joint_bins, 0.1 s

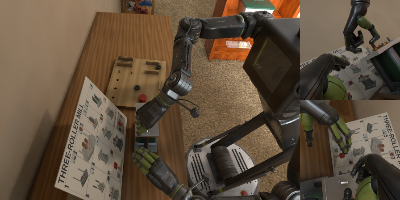R joints 90 1 -95 74 54 -66 39, 574 98 160, 18 -24 -95, 80 61 -1, 16, tips 17 25 107, 17 69 108, 6 43 74, -10 40 66, -21 39 59. L joints 27 40 -26 73 138 -45 -89, 581 207 107, 44 -67 -60, -42 43 -80, 96, tips 15 12 123, 21 -106 124, 4 -106 125, -13 -107 122, -28 -104 102. Torso joints 442. Base. Camera 668 555 839, -14 -65 -74, -99 16 5

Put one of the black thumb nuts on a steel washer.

130 128 128 128 130 128 128 44 128 128 128 128 128 128 128 128 128 128 128 128 128 128 128 128 129 128 129 128 129 129 255 128 128 128 128 128 128 128 128 128 128 128 128 128 128 128 126 128 128 128
